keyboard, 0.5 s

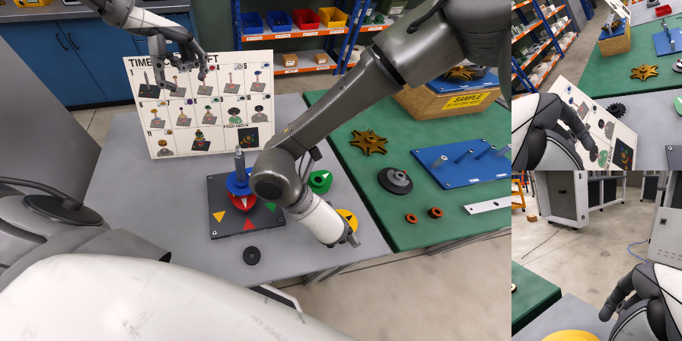R 197 460 186, 48 83 29, 52 0 -85, 32, tips 14 18 124, 16 84 125, 7 47 80, -11 43 72. L -153 244 427, 15 97 -18, -76 0 -65, 34, tips 14 -16 125, 16 -86 126, 7 -47 80, -11 -44 71. Base. Head 22 53. Camera 520, 0 80 60, 100 0 0

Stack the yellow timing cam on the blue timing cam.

R> d24 f35 w16 L> x1
